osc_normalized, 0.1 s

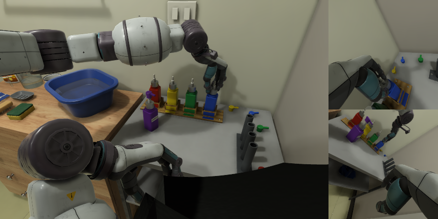R 377 -19 911, 0 -39 -92, 95 -29 12, 50, tips 22 23 154, 30 93 155, 6 93 154. L 873 -15 937, 1 1 -100, -88 47 0, 21, tips 22 -36 153, 30 -83 155, 6 -72 153. Base. Camera 163 -145 1306, 74 37 -57, 44 -90 -2

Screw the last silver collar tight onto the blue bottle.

[0.000, 0.000, 0.000, 0.000, 0.000, 0.000, 0.16, 0.000, 0.000, 0.000, 0.000, 0.000, 0.000, 0.000, 0.000, 0.000, -0.004, -0.005, -0.001, -0.002, -0.004, -0.159, 0.90, 0.000, 0.000, 0.000, 0.000, 0.000, 0.000, 0.000, 0.000, 0.000, 0.000, 0.000, 0.000]
